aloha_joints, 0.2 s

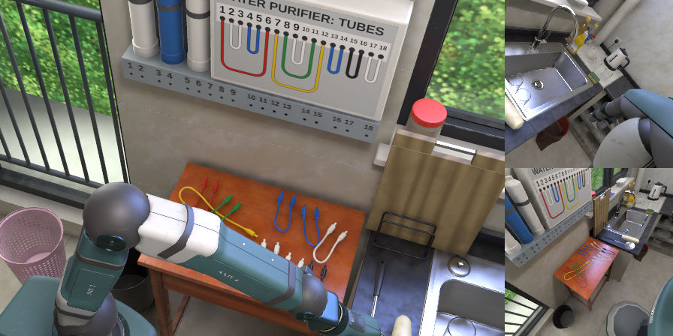R joints 70 10 120 12 -1, 249 -468 459, -1 0 -100, 36 -93 0, 96, tips 15 -12 123, 21 106 124, 4 106 125. Torso joints 819. Base. Camera -333 -455 1649, 59 22 -78, 40 -91 4
[1.215, 0.180, 2.100, 0.217, -0.012, 1.00, 0.015, -0.012, 0.123, 0.021, 0.106, 0.124, 0.004, 0.106, 0.125, 0.819, 0.000, 0.000, 0.000]

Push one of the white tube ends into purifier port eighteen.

[1.215, 0.173, 2.095, 0.228, -0.012, 1.00, 0.015, -0.012, 0.123, 0.021, 0.106, 0.124, 0.004, 0.106, 0.125, 0.794, 0.000, 0.000, 0.001]
